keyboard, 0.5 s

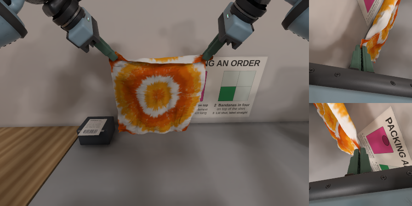R 159 38 438, -33 76 55, 22 -51 83, 2. L -127 39 440, 48 69 55, 31 45 -84, 2. Base. Head 0 24. Camera 392, 0 41 91, 100 0 0

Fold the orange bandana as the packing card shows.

R> f37 w1 k2 q1 z2 L> a2 f36 w2 k2 e1 j2 x1
